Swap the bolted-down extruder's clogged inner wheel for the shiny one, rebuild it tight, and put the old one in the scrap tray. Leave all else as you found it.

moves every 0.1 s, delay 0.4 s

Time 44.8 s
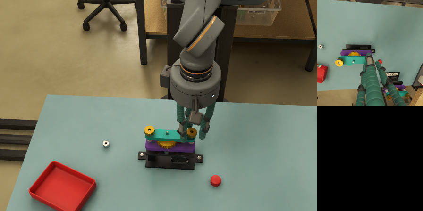C549 R514687387500600500589500547036e525579434

R500500500500498500485
R500500500500492500500
R500500500500474500500
R500500500500455500500
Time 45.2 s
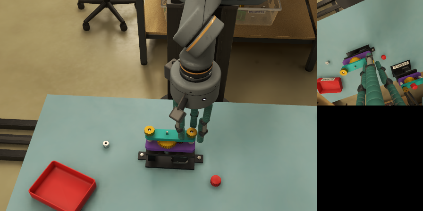C549 R514687387500600500596500529036e525579434

R500500500500446500500
R500500500500445500500
R500500500500444500495
R500500500500444499500
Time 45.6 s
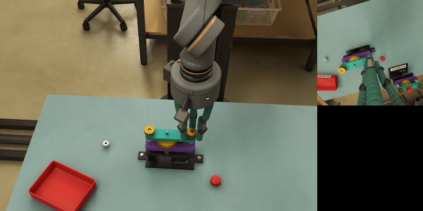C549 R514687387500600500585500553025e524579434

R500500500500445499500
R500500500500445500500
R500500500500445500500
R500500500500445500500
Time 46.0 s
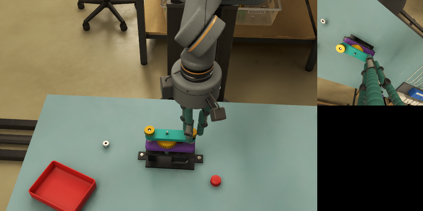C549 R514687387500600500527500596024e523578434

R500500499500445499500
R500500499501444499500
R500500500500444500500
R500500500500444500500
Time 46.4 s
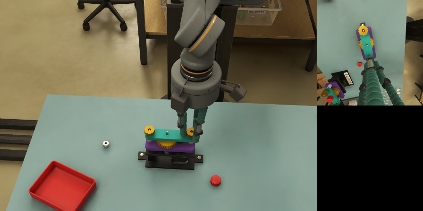C549 R514687387500600500439500579024e520578434

R500500500500445500500
R500500500500446500500
R500501500500445499500
R500501500500444499500
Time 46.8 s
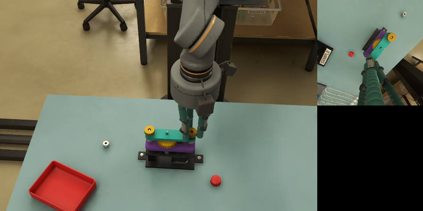C549 R514687387500600500400500507024e518578434

R500501500500445500500
R500501500500445500500
R500501500500445500500
R500501500500444500500
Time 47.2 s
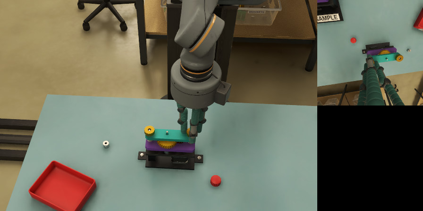C549 R514687387500600499427500431024e516578435

R500500500500444500500
R500500500500444500500
R500499500500445500500
R500499500500449500500
